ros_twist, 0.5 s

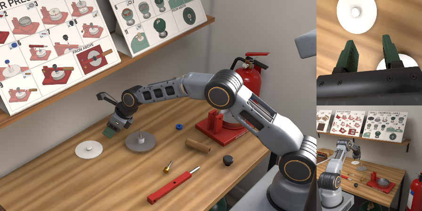R 704 200 95, 46 26 -85, 47 -88 -1, 46. Base. Camera -263 987 1068, 55 -60 -57, -74 -68 0

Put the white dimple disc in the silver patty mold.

twist: {linear: {x: 0.089, y: 0.115, z: -0.072}, angular: {x: 0.07, y: -0.12, z: -0.12}}
gripper: {position: 0.046}
cmd_vel: {linear: {x: 0.000, y: 0.000}, angular: {z: 0.000}}
